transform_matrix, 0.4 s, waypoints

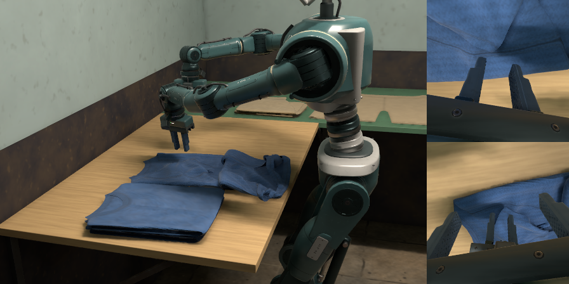R 511 -196 960, 1 10 -99, -100 -4 -1, 101. L 519 -104 862, -6 -19 -98, 95 -32 0, 31. Base. Camera -69 1571 1489, 26 -91 -33, -96 -26 -3
right matrix: 0.044 -0.999 0.010 0.511 -0.994 -0.042 0.103 -0.196 -0.102 -0.014 -0.995 0.960; gripper: 0.101
left matrix: 0.312 0.948 -0.065 0.519 0.929 -0.318 -0.191 -0.104 -0.201 -0.001 -0.979 0.862; gripper: 0.031
base: 0.000 0.000 0.000

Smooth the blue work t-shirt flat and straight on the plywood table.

right matrix: 0.052 -0.999 0.008 0.511 -0.993 -0.051 0.106 -0.195 -0.106 -0.013 -0.994 0.960
left matrix: 0.149 0.988 -0.029 0.520 0.973 -0.152 -0.175 -0.092 -0.177 -0.003 -0.984 0.894; gripper: 0.038
